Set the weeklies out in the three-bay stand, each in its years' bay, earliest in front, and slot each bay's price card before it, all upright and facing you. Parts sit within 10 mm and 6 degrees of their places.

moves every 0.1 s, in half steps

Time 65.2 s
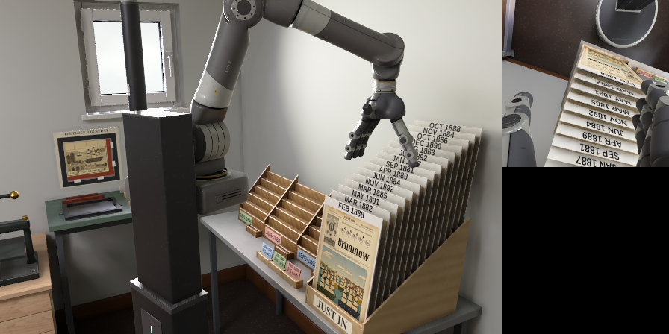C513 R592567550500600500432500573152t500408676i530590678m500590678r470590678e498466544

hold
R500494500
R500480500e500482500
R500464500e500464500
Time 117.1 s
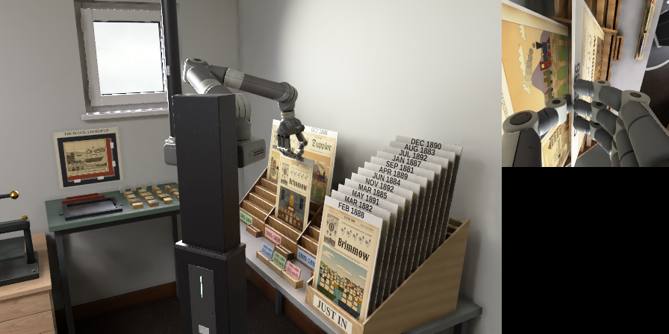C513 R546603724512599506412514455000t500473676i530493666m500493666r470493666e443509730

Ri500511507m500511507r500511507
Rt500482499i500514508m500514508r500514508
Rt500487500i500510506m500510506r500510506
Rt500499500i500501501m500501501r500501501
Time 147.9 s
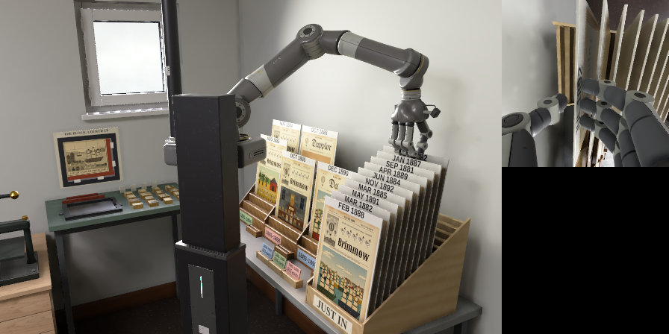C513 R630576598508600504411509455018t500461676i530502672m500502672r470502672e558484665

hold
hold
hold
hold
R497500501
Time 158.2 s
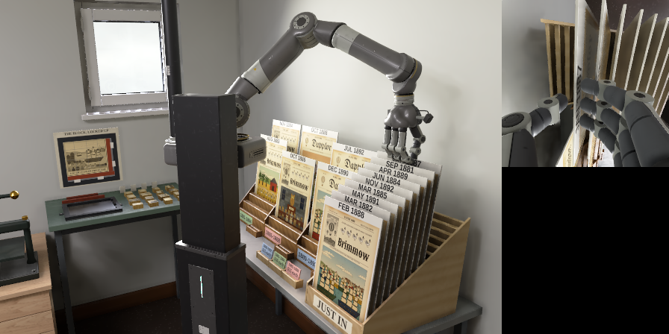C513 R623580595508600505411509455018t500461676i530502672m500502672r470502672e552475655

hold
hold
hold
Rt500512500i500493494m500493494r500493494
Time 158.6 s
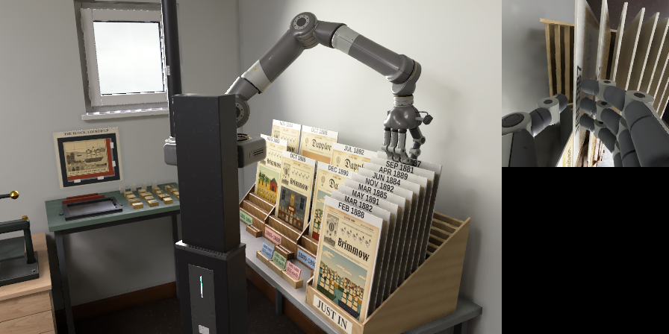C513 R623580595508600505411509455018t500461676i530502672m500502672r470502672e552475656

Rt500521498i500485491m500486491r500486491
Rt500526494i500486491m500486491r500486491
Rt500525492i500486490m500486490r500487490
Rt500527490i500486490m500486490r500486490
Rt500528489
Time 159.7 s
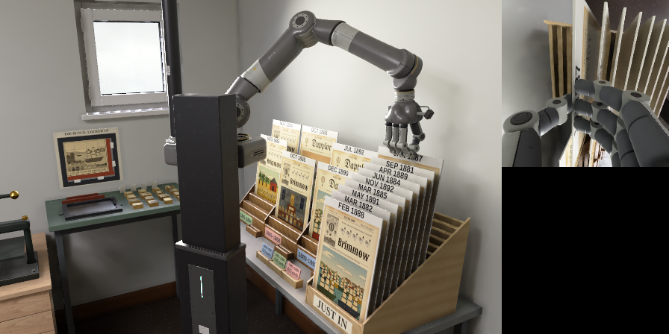C513 R624575595508600505411509455000t500474676i530494667m500494667r470494667e550474656

R504436504
R507422504
R510414507500500500500
R505416516
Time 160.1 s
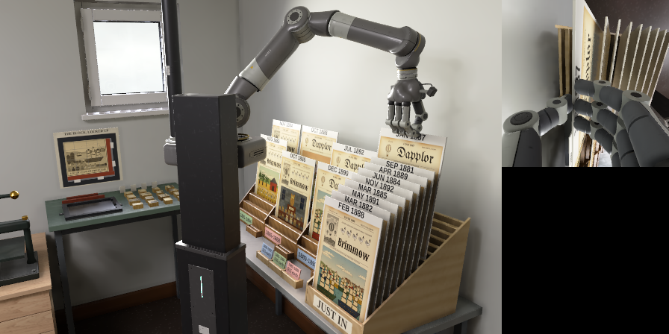C513 R626558597508600504411509455000t500474676i530494667m500494667r470494667e546470656

R498418530
R487420558
R474422583501500498500
R466430599
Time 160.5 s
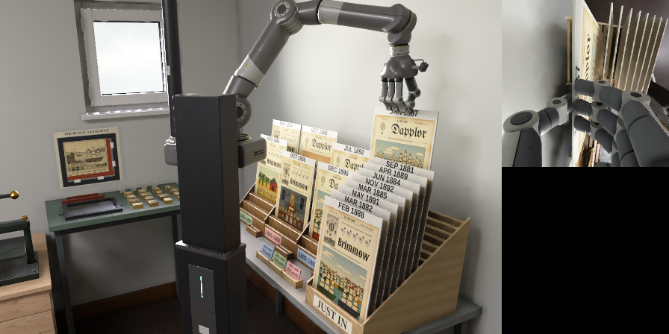C513 R622540611510599504411511455000t500474676i530494667m500494667r470494667e535462661

R461438606
R457448608e412460514
R454456609
R451462607
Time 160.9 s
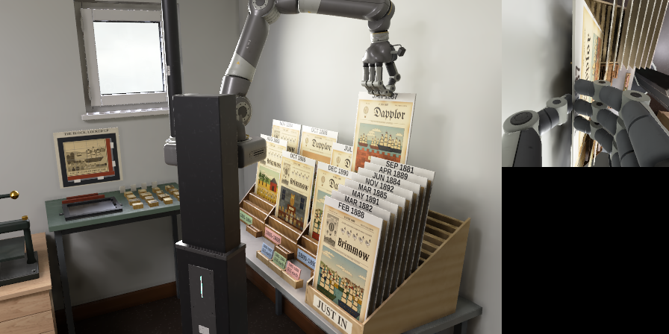C513 R613529634510599504411511455000t500474676i530494667m500494667r470494667e515453664

R449466606
R450470609
R449472611
R446472612
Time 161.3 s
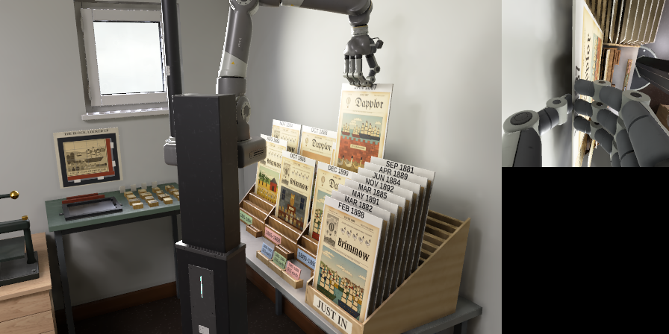C513 R602523658510599504411511455000t500474676i530494667m500494667r470494667e498448657

R446470614
R447470615
R450470614
R450472614
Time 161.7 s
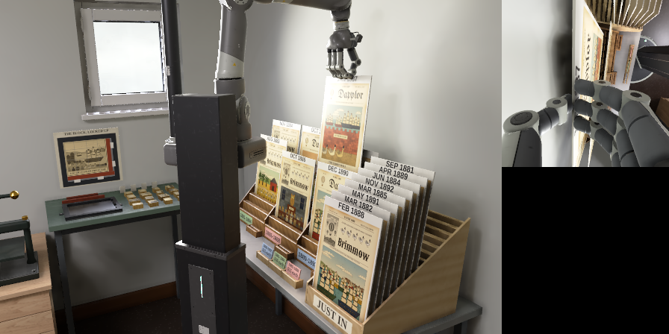C513 R590516683510599504411511455000t500474676i530494667m500494667r470494667e491446646

R448470613
R448470613
R449472611
R450472614
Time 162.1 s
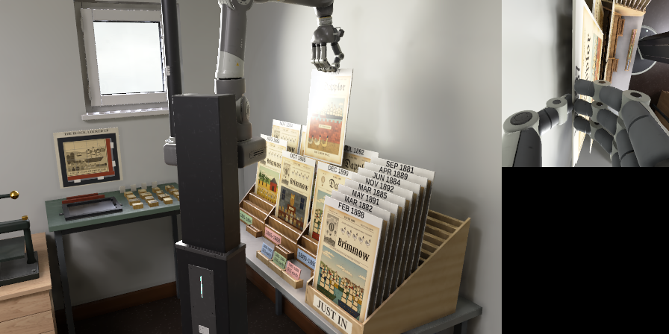C513 R579510708510599504411510455000t500474676i530494667m500494667r470494667e490446649

R450474614
R453476604
R457480590
R469488567
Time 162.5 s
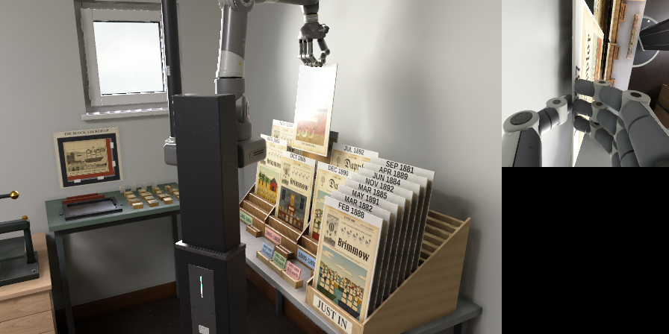C513 R569505730509599504411510455000t500474676i530494667m500494667r470494667e491447659

R479496546
R491498522
R497498505
hold
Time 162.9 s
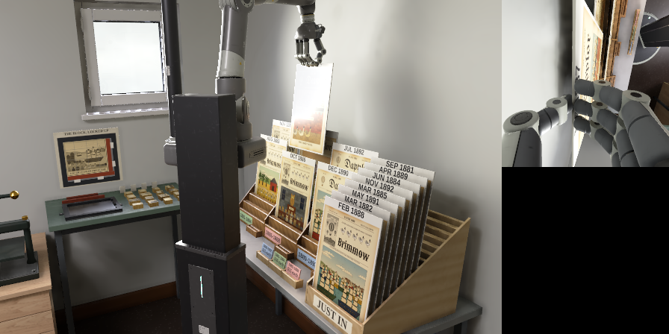C513 R567505735509599504411510455000t500474676i530494667m500494667r470494667e491447663

hold
R496520498
R493538496
R493532496
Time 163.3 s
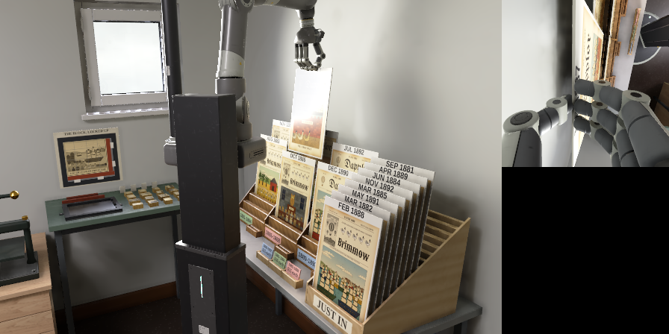C513 R566510734509599504411510455000t500474676i530494667m500494667r470494667e490447661

R495516497
R496512498
R496512498
R496512498
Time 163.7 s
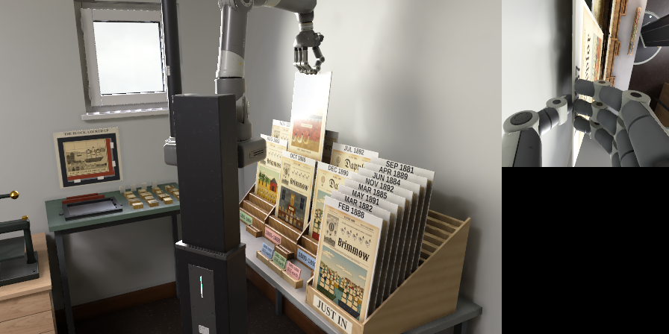C513 R565513734509599505411510455000t500474676i530494667m500494667r470494667e490447660

R497512496
R499512497
R498512499
R496512500
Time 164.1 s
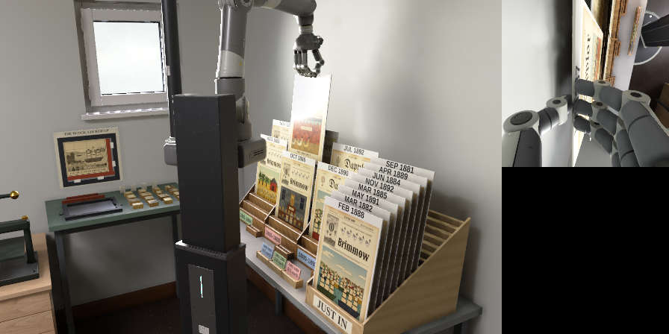C513 R565516733509599504411510455000t500474676i530494667m500494667r470494667e490447659

R496512498
R496512498
R498512499
R498512499e494500504
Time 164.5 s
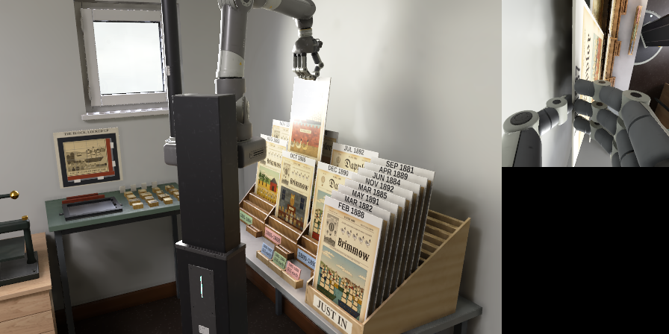C513 R564519733509599505411510455000t500474676i530494667m500494667r470494667e490447658

R497512496e491500504
R495514497e488500505
R495518497e486500506
R496524496e485500508
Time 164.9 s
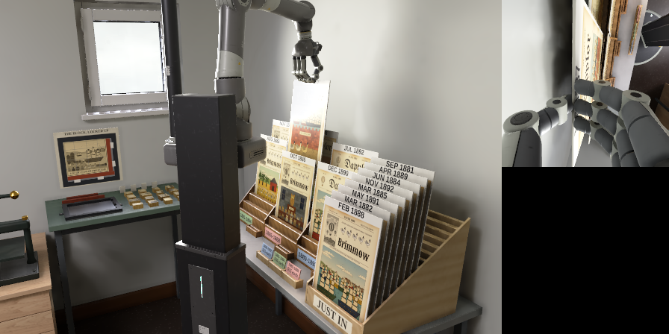C513 R563523733509599505411510455000t500474676i530494667m500494667r470494667e488447659

R496526496e485500508
R495524497e488500505
R496522496e491500504
R496522496e490500506
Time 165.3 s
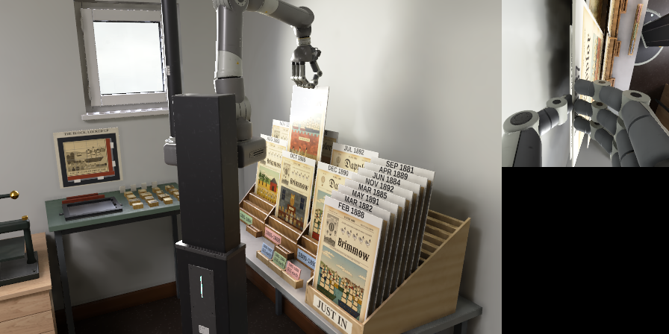C513 R562528732509599504411510455000t500474676i530494667m500494667r470494667e485447661

R496522498e487502507
R496522498e487502509
R495526497e486502511
R493552487504500502500e475502519
